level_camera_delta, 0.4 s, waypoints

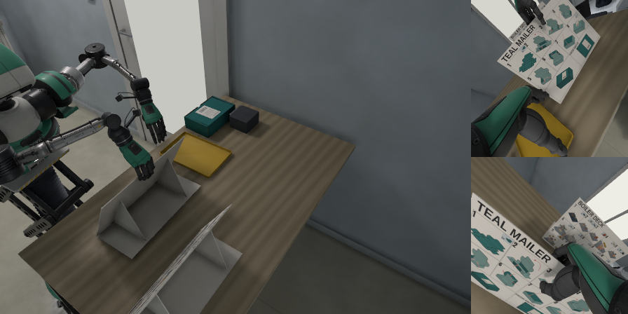R -349 862 850, -18 98 10, 85 20 -48, 31, tips 15 24 124, 21 71 126, 4 70 126, -13 71 122, -28 72 109. L -387 952 1166, -1 100 0, -49 -1 87, 96, tips 15 12 123, 21 -106 124, 3 -106 125, -13 -107 122, -28 -104 102. Base. Camera 1931, -1 69 73, 100 1 0

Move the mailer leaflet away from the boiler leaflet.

R509504493500500500512t500493500i499506500m500506500r500506500l500507500 L499500499t500500500i500500500m500500500r500500500l499500500 B500500500
